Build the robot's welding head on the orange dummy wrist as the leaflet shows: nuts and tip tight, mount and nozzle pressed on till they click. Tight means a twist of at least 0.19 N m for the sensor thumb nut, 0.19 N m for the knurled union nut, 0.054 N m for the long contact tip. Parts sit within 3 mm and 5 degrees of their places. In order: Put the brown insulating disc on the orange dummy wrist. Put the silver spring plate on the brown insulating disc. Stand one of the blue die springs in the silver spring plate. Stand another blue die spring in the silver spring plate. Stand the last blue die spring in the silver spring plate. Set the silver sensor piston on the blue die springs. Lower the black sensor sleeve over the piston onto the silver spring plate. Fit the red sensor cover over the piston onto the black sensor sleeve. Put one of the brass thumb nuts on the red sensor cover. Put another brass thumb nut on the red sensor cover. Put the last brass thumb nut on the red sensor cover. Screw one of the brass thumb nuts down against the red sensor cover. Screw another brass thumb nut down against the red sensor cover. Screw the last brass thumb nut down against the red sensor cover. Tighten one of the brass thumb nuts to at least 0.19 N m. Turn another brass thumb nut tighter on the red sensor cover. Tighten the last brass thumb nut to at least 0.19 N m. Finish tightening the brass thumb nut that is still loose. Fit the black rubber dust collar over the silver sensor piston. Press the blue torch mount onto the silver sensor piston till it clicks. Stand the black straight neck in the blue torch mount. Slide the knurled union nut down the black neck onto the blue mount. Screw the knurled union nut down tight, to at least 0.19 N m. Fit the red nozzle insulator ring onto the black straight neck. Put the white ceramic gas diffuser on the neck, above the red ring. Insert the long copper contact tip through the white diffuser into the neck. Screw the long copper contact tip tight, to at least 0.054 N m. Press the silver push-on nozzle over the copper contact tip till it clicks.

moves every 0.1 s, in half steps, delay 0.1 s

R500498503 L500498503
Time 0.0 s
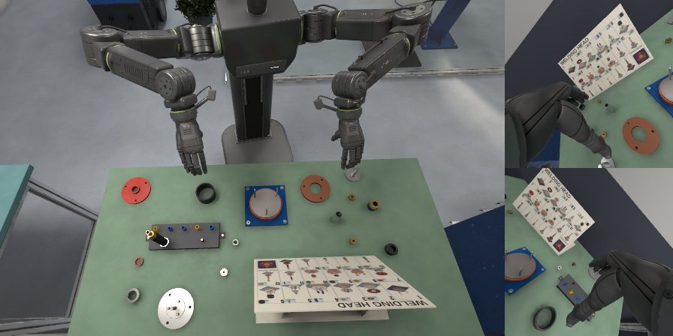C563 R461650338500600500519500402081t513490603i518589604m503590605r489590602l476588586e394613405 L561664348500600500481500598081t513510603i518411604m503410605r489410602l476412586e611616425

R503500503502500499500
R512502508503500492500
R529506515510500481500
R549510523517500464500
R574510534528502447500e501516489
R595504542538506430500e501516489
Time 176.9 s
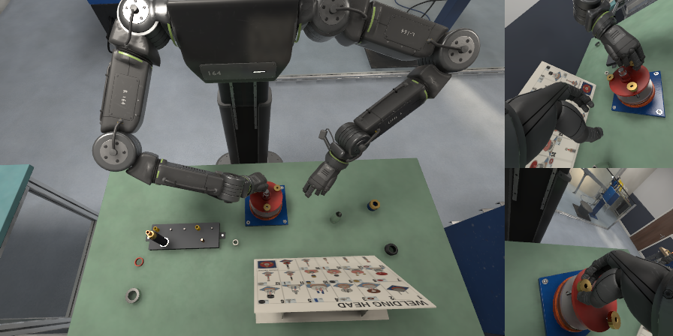C563 R497704335500600499577501564018t512522605i520552605m505552605r491536547l482535543e415629330 L543683327500600500569500572037t513485604i520436606m505436605r491466555l482467550e615605381

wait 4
Rt502508498i499495498m500498499
Rt500500501i500499500m500499500
Rt500499500i500501500m500501500
R498502501t500499500i500502500m500502500
R498502501t500499499i500502500m500503500
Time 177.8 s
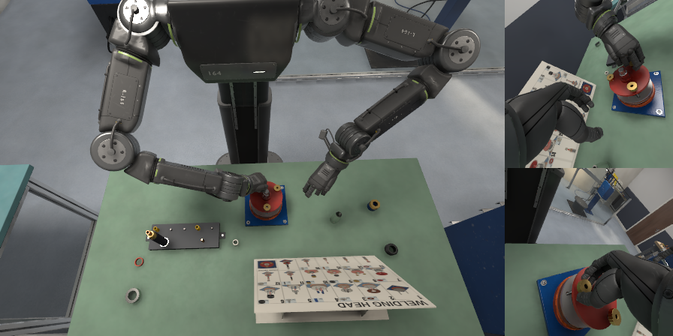C563 R497704336500600499580501560020t512520605i520552606m505553605r491536547l482535543e414629330 L543683327500600500569500572037t513485604i520436606m505436605r491466555l482467550e615605381

Rt500498500i500503500m500503500
Rt501493500i500511500m500509500r500498502l500500502
Rt501494500i500509500r500499502l500499503
Rt501497500r500498505l500498505
Rr500500504
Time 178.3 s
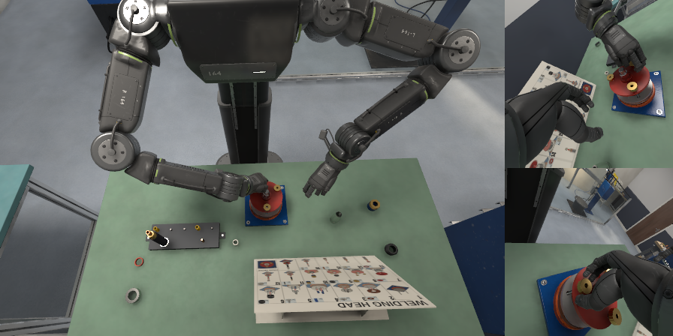C563 R497705335500600499580501560035t512515605i520562606m505561605r491535549l482534545e414629330 L543683327500600500569500572037t513485604i520436606m505436605r491466555l482467550e615605381

Rt500501500r500500502l500500502
Rr500500502l501500501
Rl501500501
hold
Rr500500502l500500502
Rl500500501
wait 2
R498476501
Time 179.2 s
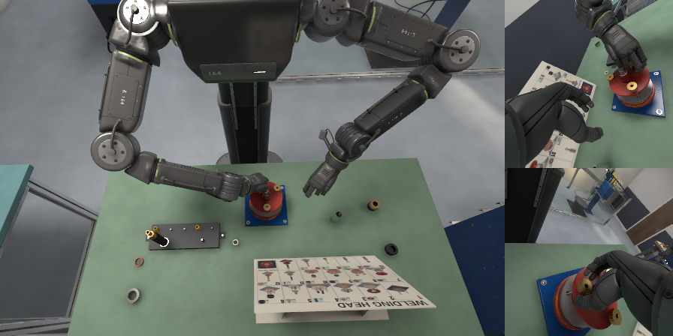C563 R497705335500600499580501560036t512515604i520564606m505563605r491534555l482533550e414629330 L543683327500600500569500572037t513485604i520436606m505436605r491466555l482467550e615605381

R497454503
R497438503
R497438503
R498454504
hold
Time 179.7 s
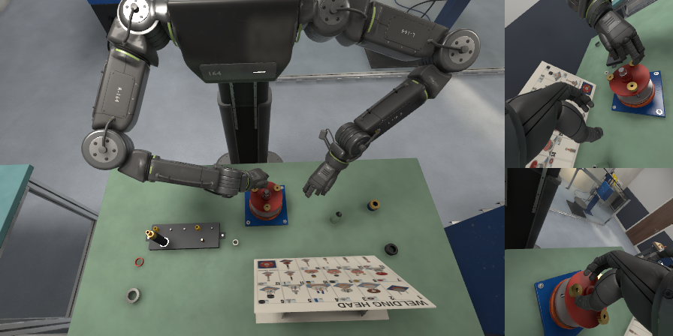C563 R497696336500600498580501560036t512515604i520564606m505563605r491534555l482533550e412625329 L543683327500600500569500572037t513485604i520436606m505436605r491466555l482467550e615605381

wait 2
R498498501
R498498501
hold
Rt500498501i499504501m500497498
Rt500490501i498512501m499485489
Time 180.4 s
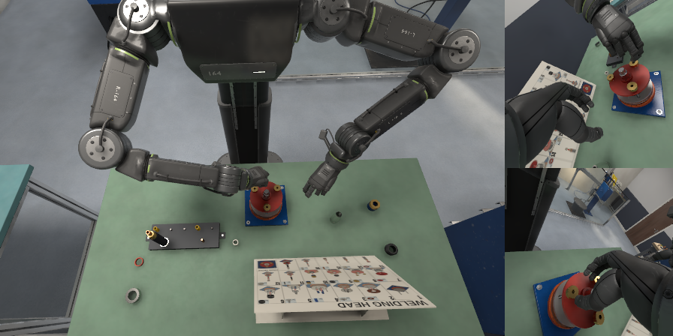C563 R497694336500600499580501560036t512515605i520564606m505563605r491534555l482533550e412624328 L543683327500600500569500572037t513485604i520436606m505436605r491466555l482467550e615605381

Rt500481500i496519500m500475473
Rt500479498i495519498m500479465
Rt500484498i495513497m501489473
hold
Rm501499494
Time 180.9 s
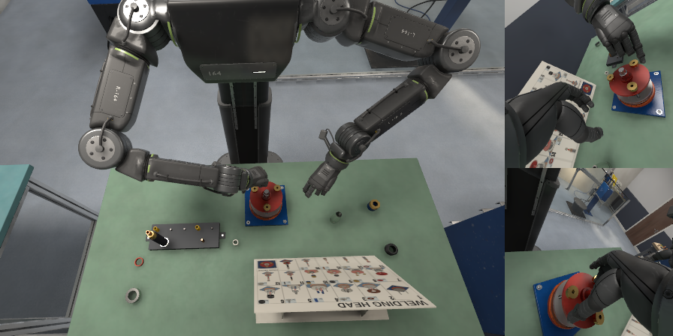C563 R497693336500600499580501560059t512491604i514587604m505537568r491534555l482533550e412624328 L543683327500600500569500572037t513485604i520436606m505436605r491466555l482467550e615605381

Rm500500496
R497496500500502500500
R492486491500514500500e486486499
R485476476502530499500e472480501
R472476453502552499500
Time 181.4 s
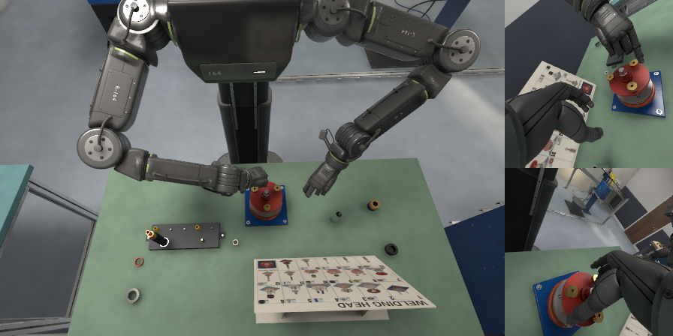C563 R497692335500600499582501557060t512490603i513589604m505536563r491534555l482533550e411623328 L543683327500600500569500572037t513485604i520436606m505436605r491466555l482467550e615605381

R461484431502570499500
R454496416502580499500
R454512413502580499500
R466534437502558499500
R480550465500534500500
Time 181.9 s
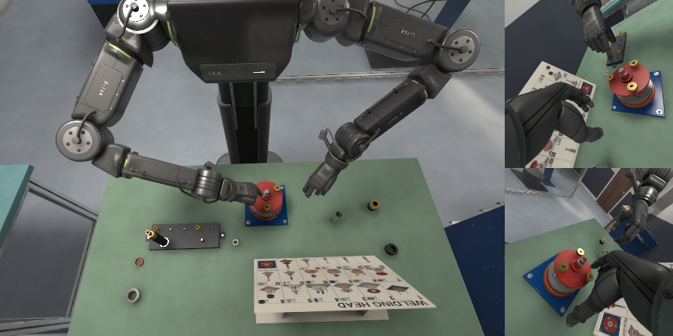C563 R490691321500600500599500513060t512490603i513589604m505536563r491534555l482533550e401620332 L543683327500600500569500572037t513485604i520436606m505436605r491466555l482467550e615605382

R491544487
hold
hold
R498504501
hold
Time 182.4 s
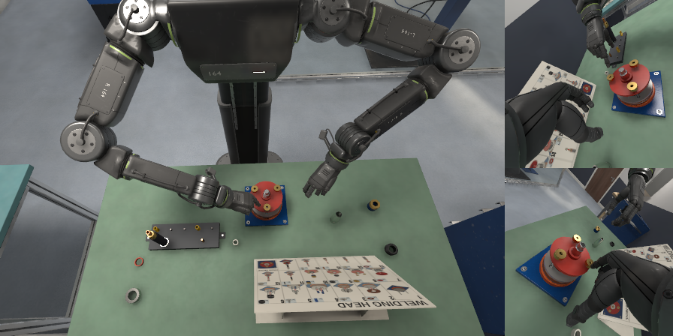C563 R488698317500600500600500503060t512490603i513589604m505536563r491534555l482533550e400624334 L543683327500600500569500572037t513485604i520436606m505436605r491466555l482467550e615605382

hold
R497516503
R497530503499502498500
R497542503e511516504
R500544503
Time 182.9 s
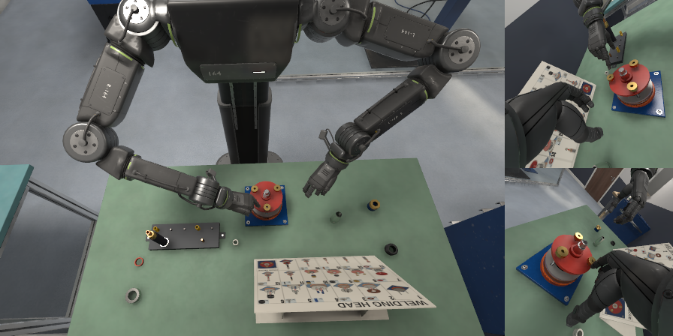C563 R488701317500600500600500503060t512490603i513589604m505536563r491534555l482533550e400625334 L543683327500600500569500572037t513485604i520436606m505436605r491466555l482467550e615605382

R511532504
R521518506
R526506517
R529500528
R535498528
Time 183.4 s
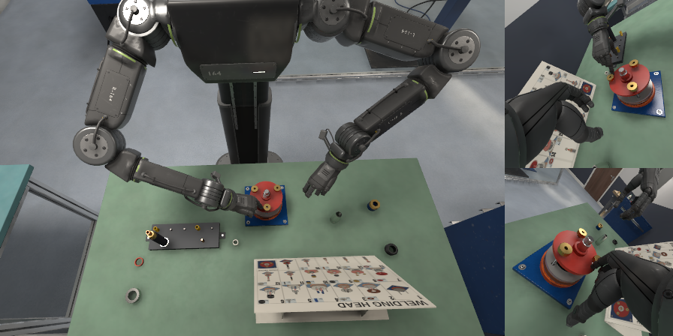C563 R491706319500600500600500503060t512490603i513588604m505536563r491534555l482533550e404628334 L543683327500600500569500572037t513485604i520436606m505436605r491466555l482467550e615605381

R543498519
R543498497i500507498
R539498477i499510497
R518498460i498510496
R498496452i498509496
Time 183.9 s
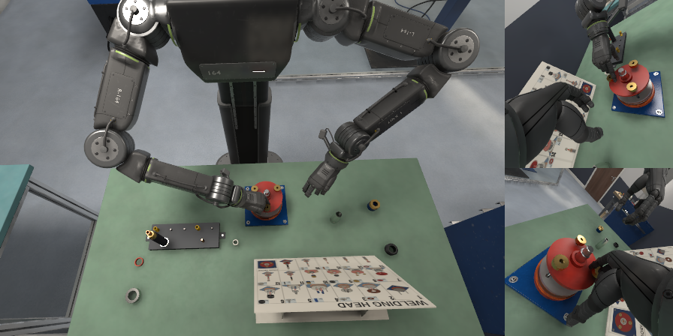C563 R498706320500600500600500503060t512489603i516589604m505536563r491534555l482533550e409630333 L543683328500600500569500572037t513485604i520436606m505436605r491466555l482467550e615605381

R473498463i497503499
R457498481i497499500
R456498507i497496502
R461500528i499493503
R481500543i501493503
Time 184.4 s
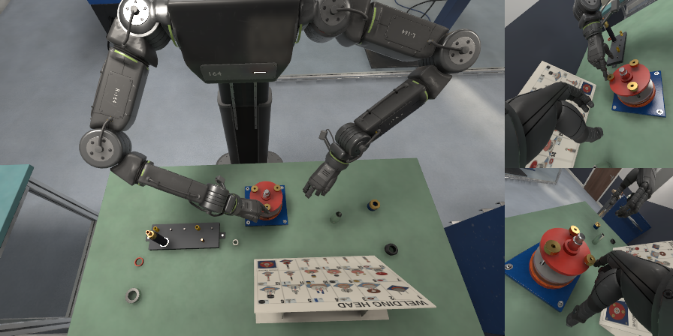C563 R493706315500600500600500502063t512490603i509594601m505536563r491534555l482533550e408629333 L543683327500600500569500572037t513485604i520436606m505436605r491466555l482467550e615605381

R502500548i504494503e492504507
R525502547i504495502
R542502533i505501500
R545498503i504505499
R540498479i503511498
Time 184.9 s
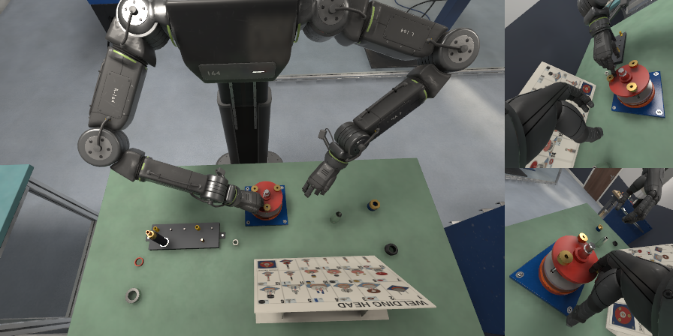C563 R495706321500600500600500502055t512490603i513578606m505536563r491534555l482533550e406630334 L543683328500600500569500572037t513485604i520436606m505436605r491466555l482467550e615605382

R520498459i500513496
R499498453i499510496
R476498463
R457498481i497497501
R447498506i497493503
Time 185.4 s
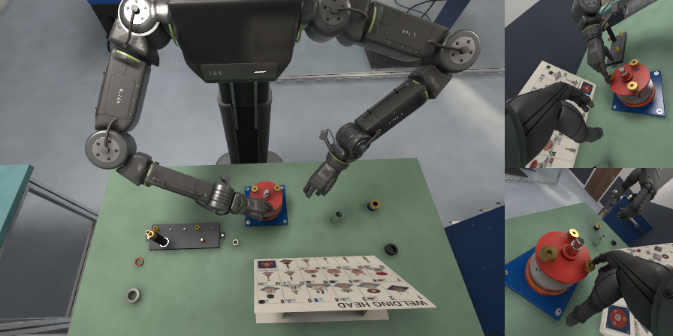C563 R497706315500600500600500503065t512489603i517596600m505536563r491534555l482533550e411629332 L544684327500600500569500572037t513485604i520436606m505436605r491466555l482467550e615605381

R447500527i497487505
R473500545i500484506
R505500551i503486505
R533498538i502496502
R547498520i501505499e535510488
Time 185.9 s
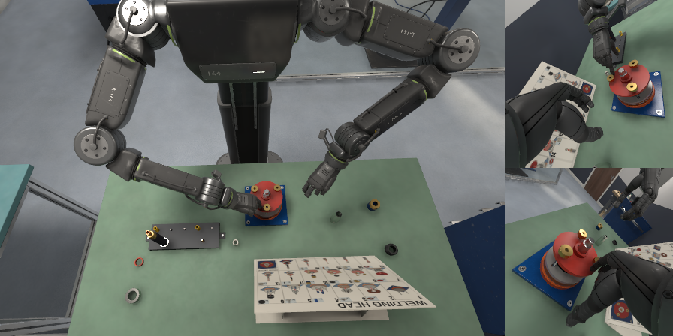C563 R491706320500600500600500502057t512490603i512582606m505536563r491534555l482533550e404629335 L543683328500600500569500572037t513485604i520436606m505436605r491466555l482467550e615605381

R546498495
R539498477i499509497
R525498473i498510496
Ri497510496
hold
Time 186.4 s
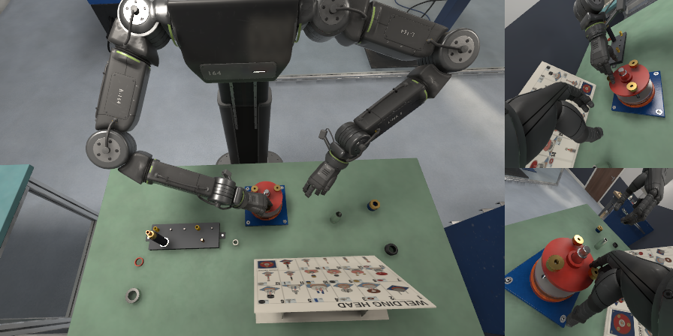C563 R499706319500600500600500503061t512489603i516589604m505536563r491534555l482533550e411630332 L543683328500600500569500572037t513485604i520436606m505436605r491466555l482467550e615606381

Ri496503498
hold
R497498503
Ri498500500
Ri499500500
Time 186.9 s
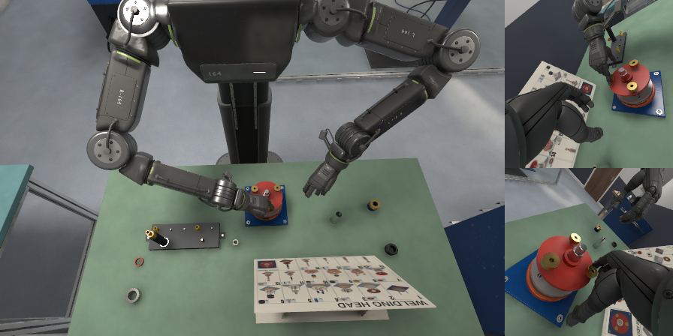C563 R499706318500600500600500503062t512490603i512591603m505536563r491534555l482533550e411630332 L543683327500600500569500572037t513485604i520436606m505436605r491466555l482467550e615606382

R496498498i499499500
R490498485i500499500
R481498474i500498501
R469500477i501498501
R458500488i501497502
R457500508i501495502
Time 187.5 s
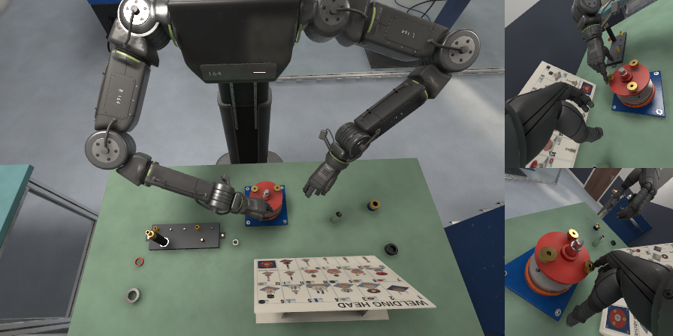C563 R497706315500600500600500502063t512490603i511593602m505536563r491534555l482533550e410629332 L543683327500600500569500572037t513485604i520436606m505436605r491466555l482467550e615606382

R461500528i502493503
R481500543
R502498548i503499501
R526498536i503502500
R538498520i502504499
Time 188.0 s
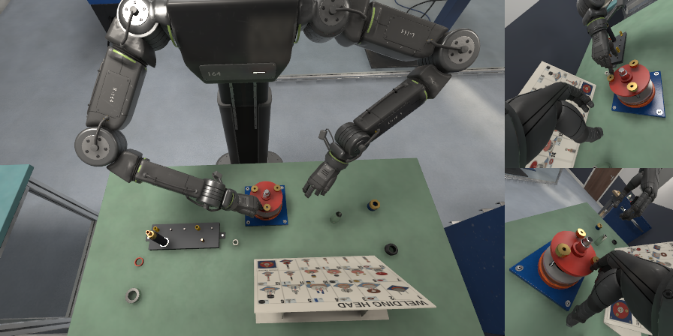C563 R492706319500600500600500502058t512490603i513584605m505536563r491534555l482533550e405629334 L543683327500600500569500572037t513485604i520436606m505436605r491466555l482467550e615605382

R543498497i501506498
R536498477i499508497
R517498462i499508497e528490484
R495498454i496508497e512484487
R473500460i494505497
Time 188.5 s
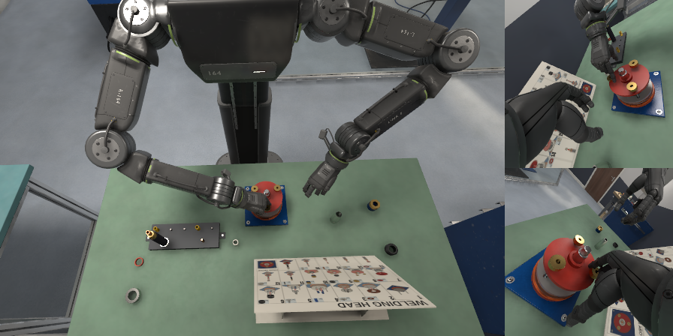C563 R498706319500600500600500503060t512489603i518588605m505536563r491534555l482533550e410630333 L543683328500600500569500572037t513485604i520436606m505436605r491466555l482467550e615606381

R456500477
R444500503i496496501
R446500526i498494503
R473502542i501494503
R507500547i503496502
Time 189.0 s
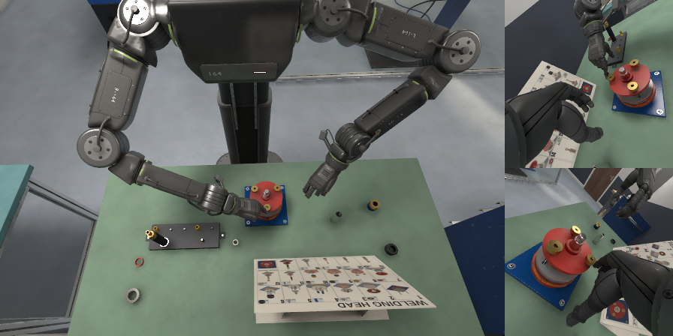C563 R492706315501600500600499502062t512490603i509591602m505536563r491534555l482533550e406628333 L543684327500600500569500572037t513485604i520436606m505436605r491466555l482467550e615605381

R534498536
R547498520i502501500
R546498498
R537500476i501510497
R518498460i499511496
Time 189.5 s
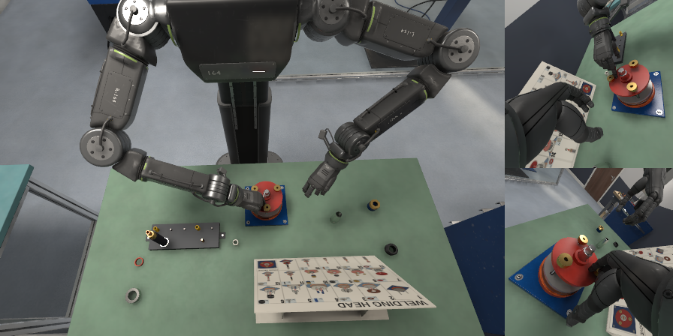C563 R496706321500600500600500503057t512490603i514581606m505536563r491534555l482533550e408630334 L543683328500600500569500572037t513485604i520436606m505436605r491466555l482467550e614605381

R496498453i498509496
R473498460i496505498
R456500477i496501499e474484501
R452500502i496497501e466486506
R458500525i496493503
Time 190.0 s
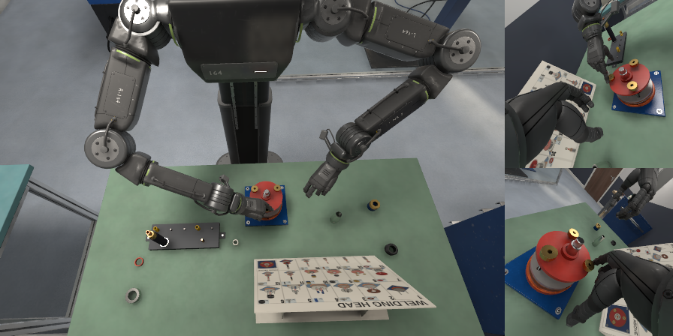C563 R496706315500600500600500503065t512490603i514598600m505536563r491534555l482533550e409629332 L544684327500600500569500572037t513485604i520436606m505436605r491466555l482467550e615605381

R479500542i499490505
R499500548i503489505
R523502548i504490505
R537504542i504493503
R546502516i504502500
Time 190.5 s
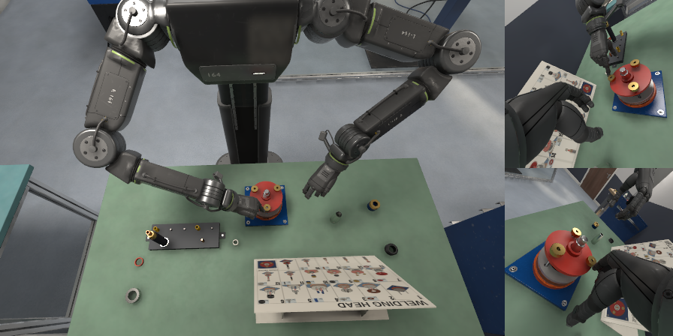C563 R492705318501600500600499499057t512490603i509582605m505536563r491534555l482533550e404629334 L543684326500600500569500572037t513485604i520436606m505436605r491466555l482467550e615605381

R542498485i504509498
R530500474i502515497
Ri500516496
Ri496512496
hold
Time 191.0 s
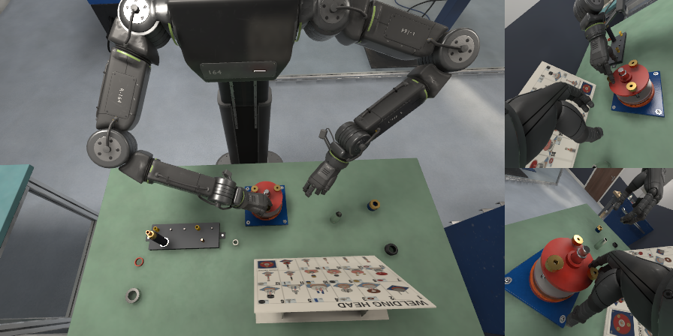C563 R499706319500600500600500503061t512489603i517589604m505536563r491534555l482533550e411630332 L543683328500600500569500572037t513485604i520436606m505436605r491466555l482467550e614606381

Ri497499500
Ri498497501
Ri499497501
hold
R493500492i500498501
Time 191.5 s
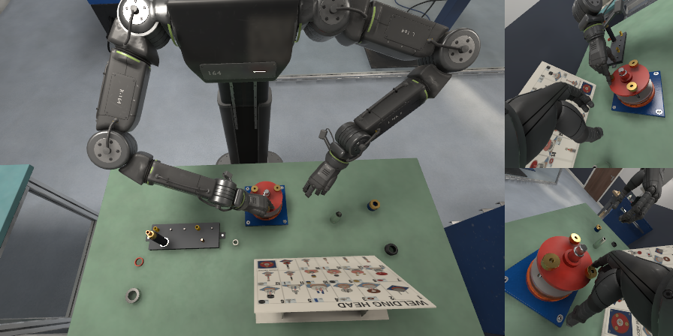C563 R499706318500600500600500502061t512490603i512590603m505536563r491534555l482533550e411630332 L543683328500600500569500572037t513485604i520436606m505436605r491466555l482467550e615605382

R484500479
R472498474i500498501
R460498479
R451500495i500495502
R443500517i501493503
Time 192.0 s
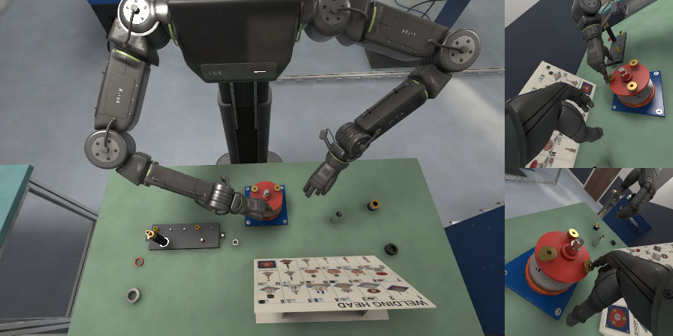C563 R497706315500600500600500502063t512490603i512593602m505536563r491534555l482533550e410629332 L543683327500600500569500572037t513485604i520436606m505436605r491466555l482467550e615605381

R459500535
R491500548i503495502e485502507
R523498541i501500500
R543498529i500503499
R546498508
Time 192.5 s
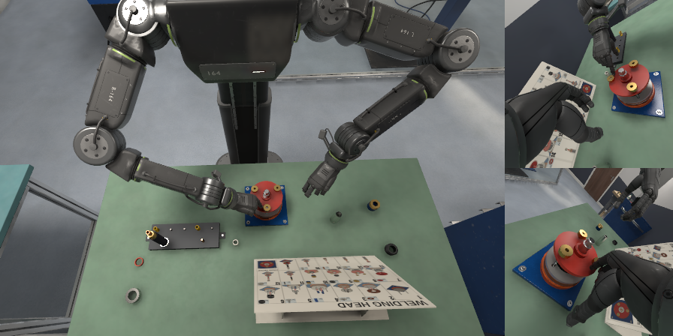C563 R492706320501600499600500502059t512490603i513585605m505536563r491534555l482533550e405629334 L543683328500600500569500572037t513485604i520436606m505436605r491466555l482467550e615605382

R544498486i499507498
R528498468i497510497
R509498455i497511496
R486498454i495509496
R466498466
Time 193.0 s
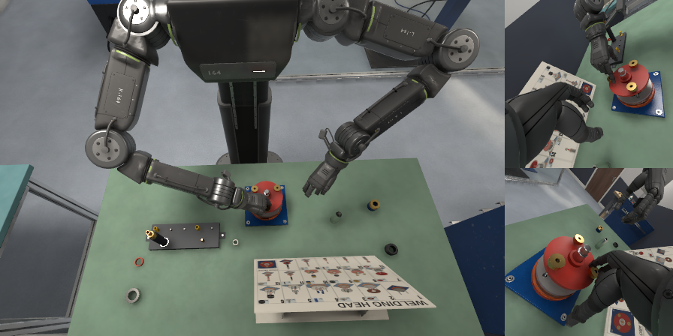C563 R498706318500600500600500504062t512489603i517592603m505536563r491534555l482533550e411630332 L543683328500600500569500572037t513485604i520436606m505436605r491466555l482467550e615606381

R455500491i496498500
R455500518i497497501
R469500537i499496501
R492498546i502498501
R518498548i503497502
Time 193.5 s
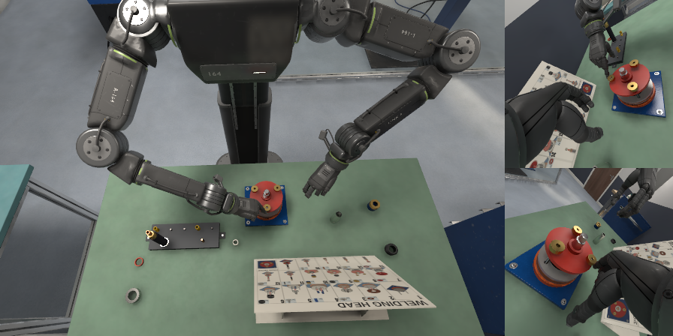C563 R492706315500600499600500502062t512490603i508592602m505536563r491534555l482533550e405628333 L543683327500600500569500572037t513485604i520436606m505436605r491466555l482467550e615605381

R535500544e524510495
R545502522i504504499
R546498492i504510497
R535498470i503516496
R516500457i502524494
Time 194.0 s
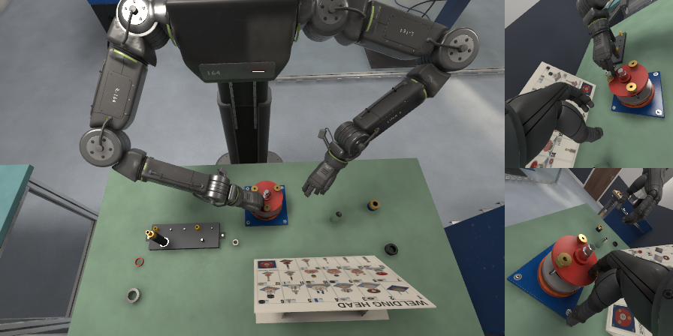C563 R496706321500600500600500502052t512489603i513571607m505536563r491534555l482533550e408630333 L543683328500600500569500572037t513485604i520436606m505436605r491466555l482467550e614605382

R496502456i500531492
R480502462i497534490
R469500479i493533488
R463500503i491532486
R465498520i493527486
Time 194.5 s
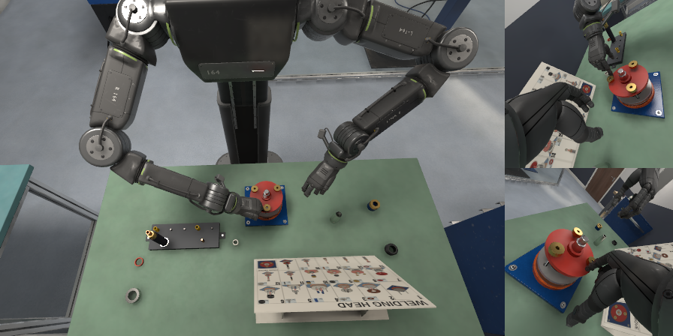C563 R493706315500600500600500504056t512489603i519580607m505536563r491534555l482533550e408628332 L543683328500600500569500572037t513485604i520436606m505436605r491466555l482467550e614606381

R471496522i494522487
R482494516i494516489
Ri497511492
Ri499507494
Ri502504497
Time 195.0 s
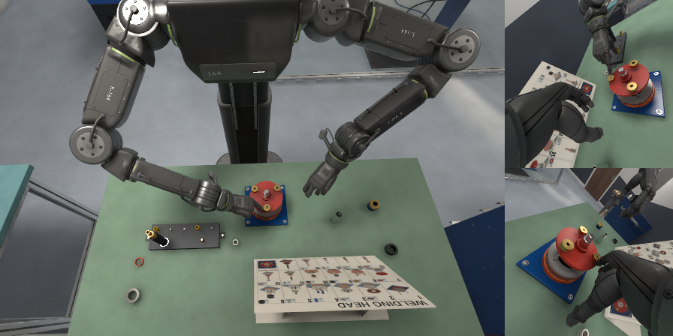C563 R488706318500600499600500502066t512490603i508600598m505536563r491534555l482533550e402627335 L543683328500600500569500572037t513485604i520436606m505436605r491466555l482467550e615605382

Ri503502499
Ri503500500
Ri503499501
Ri502495503
Ri501493503
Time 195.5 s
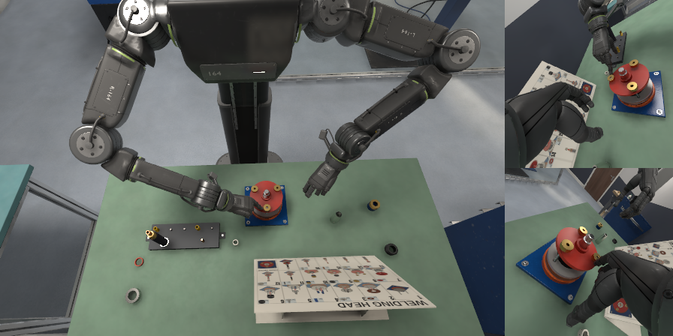C563 R488706317500600500600500502065t512490603i511597600m505536563r491534555l482533550e402627335 L543683327500600500569500572037t513485604i520436606m505436605r491466555l482467550e615605382

Ri501494503 Lt500503501i499496501m500504498
Lt500510501i497488501m499515490
Lt500519500i496481500m499525474
Lt500521498i495480497m500522466
Ri500499500 Li495487497m501512472
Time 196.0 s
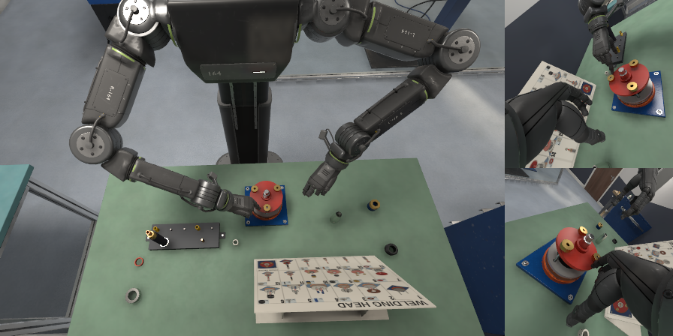C563 R488706317500600500600500502061t512490603i513590604m505536563r491534555l482533550e402627335 L543683327500600500569500572045t512495606i517424607m504452594r491466555l482467550e615605382

Lt500508498i497495498m501503486
Lm500502494
Lm500500496
hold
Lm500499498
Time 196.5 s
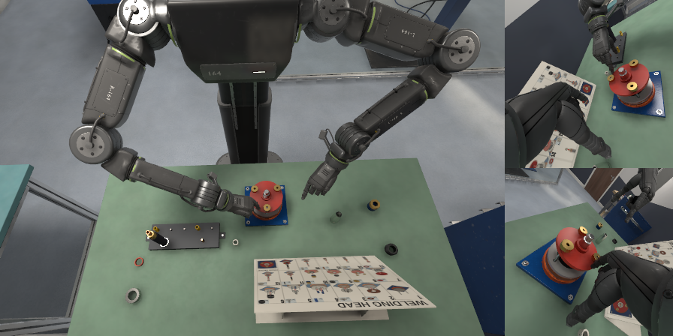C563 R488706317500600500600500502060t512490603i513589604m505536563r491534555l482533550e402627335 L543683327500600500569500572059t512510603i513412604m505464565r491466555l482467550e615605382

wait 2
R498496501 L497500503500502500500
R498478501 L495502507500514500500
R497456503t500503501i500498501 L491506513500528500500
R488432505500502500500t500501500i500500501 L484512522500548500500
R474420507500504500500e457454500 L478516527500564500500
